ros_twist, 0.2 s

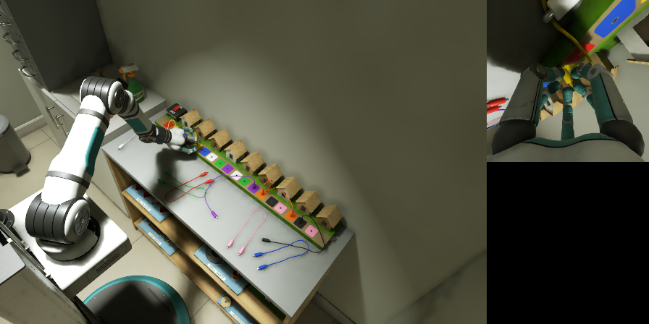R 704 229 56, 74 -23 -63, 58 -25 78, 21, tips 0 -22 147, 20 -7 147, 10 14 143, -10 13 143, -21 -7 146. Base. Camera 17 -603 1203, 51 39 -77, 66 -75 6

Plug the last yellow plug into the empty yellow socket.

twist: {linear: {x: 0.000, y: 0.001, z: 0.002}, angular: {x: 0.00, y: 0.00, z: 0.00}}
gripper: {position: 0.028}
thumb: {thumb_x: 0.000, thumb_y: 0.000, thumb_z: 0.000}
index: {index_x: 0.000, index_y: 0.000, index_z: 0.000}
middle: {middle_x: 0.005, middle_y: 0.011, middle_z: 0.011}
ring: {ring_x: -0.003, ring_y: 0.004, ring_z: 0.007}
little: {little_x: 0.000, little_y: 0.000, little_z: 0.000}
cmd_vel: {linear: {x: 0.000, y: 0.000}, angular: {z: 0.00}}
